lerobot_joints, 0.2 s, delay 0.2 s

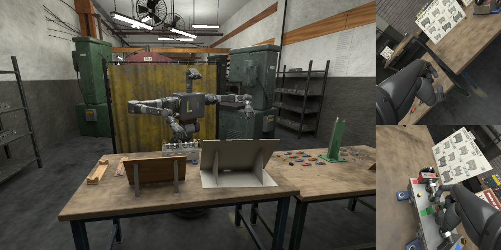R joints 76 91 -80 127 73 -50 22, 383 -340 142, 0 0 -100, 94 34 0, 3, tips 8 33 106, 28 58 108, 7 45 69, -10 42 61, -22 40 55. L joints 43 88 -34 113 103 -57 -19, 412 360 204, 5 -5 -100, -77 63 -7, 12, tips 17 -28 107, 18 -66 108, 6 -43 74, -10 -40 66, -22 -39 60. Torso joints 288. Base. Camera 1452 -964 590, -81 53 -26, 55 84 -1
{"right_j1.pos": 75.7, "right_j2.pos": 91.1, "right_j3.pos": -79.6, "right_j4.pos": 127.2, "right_j5.pos": 73.5, "right_j6.pos": -49.7, "right_j7.pos": 21.5, "right_grip.pos": 3, "right_thumb_x.pos": 7.8, "right_thumb_y.pos": 33.3, "right_thumb_z.pos": 106.4, "right_index_x.pos": 28.2, "right_index_y.pos": 57.9, "right_index_z.pos": 108.1, "right_middle_x.pos": 6.7, "right_middle_y.pos": 45.1, "right_middle_z.pos": 69.3, "right_ring_x.pos": -10.1, "right_ring_y.pos": 42.3, "right_ring_z.pos": 61.3, "right_little_x.pos": -21.8, "right_little_y.pos": 40.3, "right_little_z.pos": 55.5, "left_j1.pos": 42.6, "left_j2.pos": 88.1, "left_j3.pos": -34.4, "left_j4.pos": 112.8, "left_j5.pos": 103.2, "left_j6.pos": -56.7, "left_j7.pos": -18.6, "left_grip.pos": 13, "left_thumb_x.pos": 17.4, "left_thumb_y.pos": -27.6, "left_thumb_z.pos": 106.7, "left_index_x.pos": 17.6, "left_index_y.pos": -65.9, "left_index_z.pos": 108.2, "left_middle_x.pos": 6.3, "left_middle_y.pos": -43.4, "left_middle_z.pos": 74.1, "left_ring_x.pos": -9.7, "left_ring_y.pos": -40.0, "left_ring_z.pos": 66.4, "left_little_x.pos": -21.7, "left_little_y.pos": -38.8, "left_little_z.pos": 59.8, "t1.pos": 287.9, "forward.pos": 0.0, "left.pos": 0.0, "turn_left.pos": 0.0}

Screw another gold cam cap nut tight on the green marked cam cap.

{"right_j1.pos": 75.7, "right_j2.pos": 91.1, "right_j3.pos": -79.6, "right_j4.pos": 127.2, "right_j5.pos": 73.5, "right_j6.pos": -49.7, "right_j7.pos": 21.5, "right_grip.pos": 0, "right_thumb_x.pos": 14.7, "right_thumb_y.pos": 42.6, "right_thumb_z.pos": 103.8, "right_index_x.pos": 22.0, "right_index_y.pos": 47.9, "right_index_z.pos": 104.0, "right_middle_x.pos": 6.7, "right_middle_y.pos": 45.1, "right_middle_z.pos": 68.5, "right_ring_x.pos": -10.2, "right_ring_y.pos": 42.2, "right_ring_z.pos": 61.3, "right_little_x.pos": -21.2, "right_little_y.pos": 40.3, "right_little_z.pos": 55.1, "left_j1.pos": 42.6, "left_j2.pos": 88.1, "left_j3.pos": -34.4, "left_j4.pos": 112.8, "left_j5.pos": 103.2, "left_j6.pos": -56.7, "left_j7.pos": -18.6, "left_grip.pos": 13, "left_thumb_x.pos": 17.3, "left_thumb_y.pos": -27.6, "left_thumb_z.pos": 106.7, "left_index_x.pos": 17.9, "left_index_y.pos": -66.1, "left_index_z.pos": 108.0, "left_middle_x.pos": 6.3, "left_middle_y.pos": -44.0, "left_middle_z.pos": 73.5, "left_ring_x.pos": -9.7, "left_ring_y.pos": -40.0, "left_ring_z.pos": 66.4, "left_little_x.pos": -21.6, "left_little_y.pos": -38.7, "left_little_z.pos": 59.8, "t1.pos": 287.8, "forward.pos": 0.1, "left.pos": 0.0, "turn_left.pos": 0.0}
